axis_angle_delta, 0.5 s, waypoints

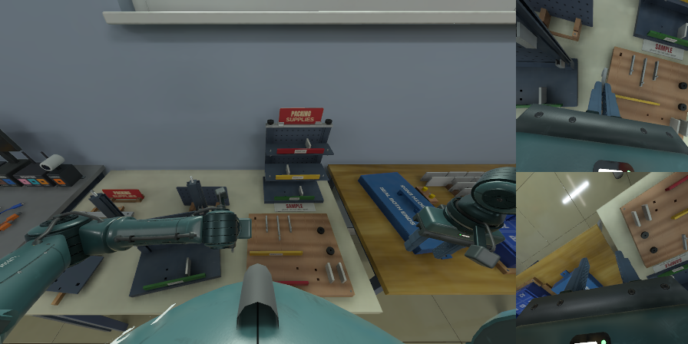R 299 -400 226, 0 -1 -100, 30 95 -1, 48. L 390 71 162, 50 0 -87, 1 -100 0, 4. Base. Head 0 42. Camera 113 -1 642, 74 0 -67, 0 -100 0

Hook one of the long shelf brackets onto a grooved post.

right position: 0.0 0.0 0.0
left position: 0.0 0.0 0.0; gripper: 0.0
base: -3.5 7.7 0.1
